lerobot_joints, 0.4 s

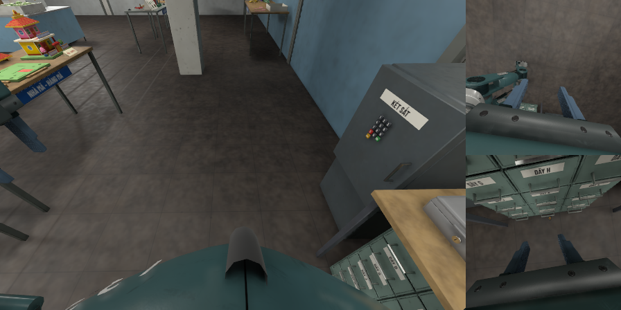R joints 4 49 -82 72 5 -47 159, 138 -437 512, 6 -41 -91, -99 -16 1, 57. L joints 87 88 -58 124 107 -115 -49, 299 381 1128, 0 1 -100, 100 2 0, 60. Torso joints 424. Base. Head 3 46. Camera 110 4 1354, 70 4 -72, 5 -100 0
{"right_j1.pos": 4.2, "right_j2.pos": 48.8, "right_j3.pos": -82.4, "right_j4.pos": 71.8, "right_j5.pos": 5.2, "right_j6.pos": -47.4, "right_j7.pos": 159.5, "right_grip.pos": 52, "left_j1.pos": 87.2, "left_j2.pos": 87.8, "left_j3.pos": -57.9, "left_j4.pos": 124.0, "left_j5.pos": 106.9, "left_j6.pos": -114.6, "left_j7.pos": -49.1, "left_grip.pos": 55, "t1.pos": 424.3, "forward.pos": 0.0, "left.pos": 0.0, "turn_left.pos": 0.0, "pan.pos": 3.0, "tilt.pos": 45.7}

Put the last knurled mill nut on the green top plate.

{"right_j1.pos": -2.3, "right_j2.pos": 42.0, "right_j3.pos": -72.8, "right_j4.pos": 59.1, "right_j5.pos": 2.0, "right_j6.pos": -42.1, "right_j7.pos": 159.5, "right_grip.pos": 52, "left_j1.pos": 87.1, "left_j2.pos": 87.9, "left_j3.pos": -58.0, "left_j4.pos": 124.1, "left_j5.pos": 106.8, "left_j6.pos": -114.4, "left_j7.pos": -49.2, "left_grip.pos": 55, "t1.pos": 425.4, "forward.pos": -0.1, "left.pos": 0.1, "turn_left.pos": 0.0, "pan.pos": 2.9, "tilt.pos": 45.7}
